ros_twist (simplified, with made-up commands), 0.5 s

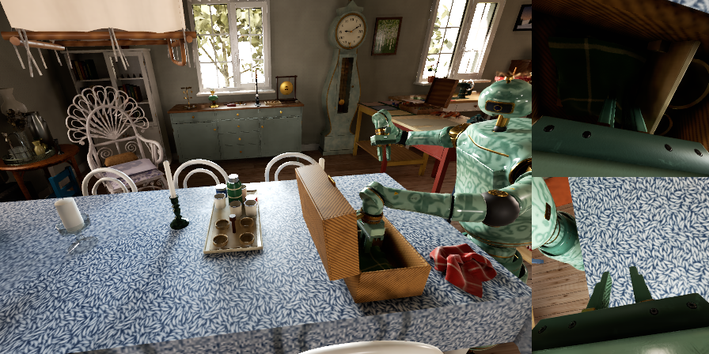R 470 -211 178, -12 44 -89, 96 27 0, 31. L 648 345 62, 1 0 -100, 28 -96 1, 16. Base. Camera 857 1073 683, 16 -88 -44, -99 -17 -3

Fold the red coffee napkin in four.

right_twist: {linear: {x: 0.000, y: 0.000, z: 0.000}, angular: {x: 0.00, y: 0.00, z: 0.00}}
right_gripper: {position: 0.031}
left_twist: {linear: {x: -0.006, y: 0.002, z: 0.083}, angular: {x: 0.00, y: 0.00, z: 0.00}}
left_gripper: {position: 0.016}
cmd_vel: {linear: {x: 0.000, y: 0.000}, angular: {z: 0.000}}
